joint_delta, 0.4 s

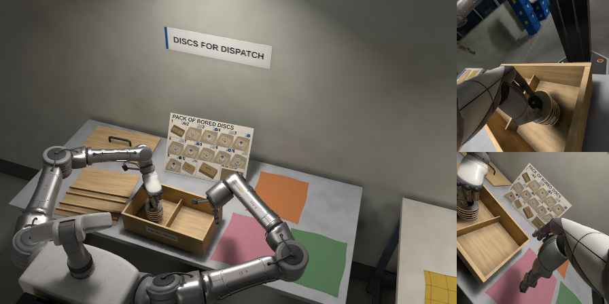R joints 67 73 -52 115 -108 69 -138, 576 -210 233, 0 0 -100, 95 30 0, 104, tips 9 -10 133, 25 112 135, 6 113 135, -11 113 131. L joints 82 44 -81 84 130 -74 -85, 609 98 104, -1 0 -100, 67 74 -1, 18, tips 15 -27 134, 16 -73 135, 7 -48 68, -11 -47 60. Torso joints 697. Base. Camera -433 -581 1539, 70 23 -68, 33 -95 2

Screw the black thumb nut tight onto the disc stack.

R499501500501500499500500 L501467513461490422412485t511467488i506532487m500500500r500501500 B500500500
